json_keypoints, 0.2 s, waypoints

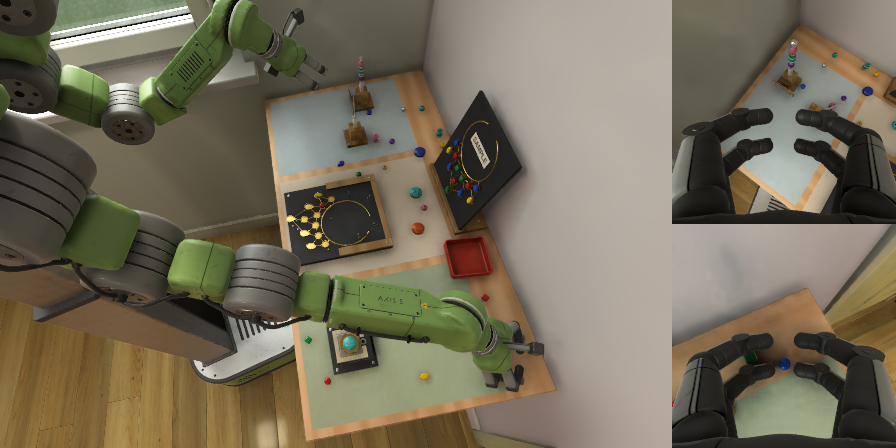R 608 -533 11, 47 -36 -81, -61 -79 1, 20, tips 18 -18 131, 18 18 130, -18 18 130, -18 -18 130. L 496 204 201, 54 20 -82, 34 -94 0, 22, tips 18 19 130, 18 -19 131, -18 -19 131, -18 19 131. Base. Camera 314 -494 804, 11 44 -89, 91 -40 -8
{"right": {"points": [552.3, -489.5, 107.9, 620.5, -517.5, 11.1, 596.2, -549.1, 11.4], "thumb": [18.4, -17.7, 130.6], "index": [18.4, 18.1, 130.4], "middle": [-18.4, 18.0, 130.3], "ring": [-18.4, -18.0, 130.2]}, "left": {"points": [431.3, 180.3, 299.4, 503.4, 184.4, 201.3, 489.0, 223.6, 201.3], "thumb": [18.4, 18.7, 130.3], "index": [18.4, -19.1, 131.1], "middle": [-18.4, -19.4, 130.5], "ring": [-18.4, 19.3, 130.7]}, "base": [0.0, 0.0, 0.000]}

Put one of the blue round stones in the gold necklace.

{"right": {"points": [552.0, -489.8, 106.9, 617.3, -521.2, 10.1, 598.5, -545.8, 10.3], "thumb": [18.4, -13.7, 130.6], "index": [18.4, 13.1, 130.4], "middle": [-18.4, 13.0, 130.3], "ring": [-18.4, -13.0, 130.2]}, "left": {"points": [431.5, 180.0, 299.4, 503.6, 184.0, 201.3, 489.2, 223.4, 201.3], "thumb": [18.4, 19.4, 130.2], "index": [18.4, -19.2, 131.0], "middle": [-18.4, -19.7, 130.5], "ring": [-18.4, 19.2, 130.8]}, "base": [0.0, -0.1, 0.000]}
